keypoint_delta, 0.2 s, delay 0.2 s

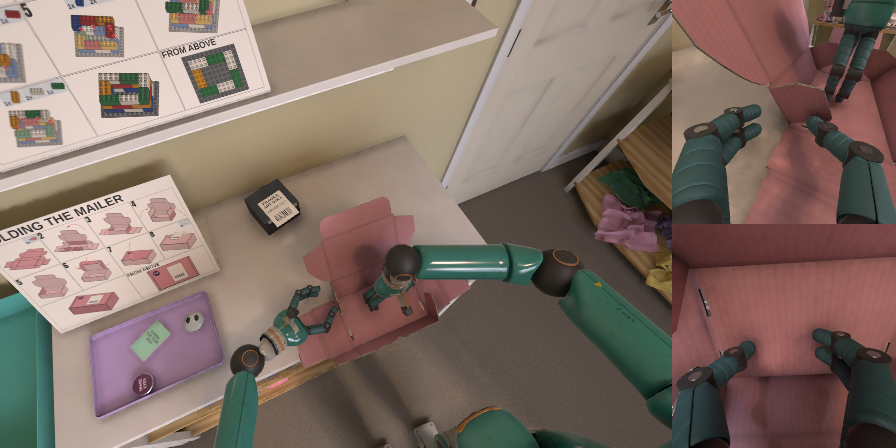R 126 872 270, -1 100 0, -92 -1 -39, 65, tips 0 -41 145, 12 39 146, -12 43 146. L -43 853 253, 67 34 66, 70 0 -71, 50, tips 0 34 146, 12 -33 147, -12 -33 146. Base. Camera 891, -1 87 49, 100 1 0

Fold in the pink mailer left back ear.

R501512500510499503495501497t500498500i500507501m500502501 L517501519496500503503500496t500497500i500505500m500504500 B500500500
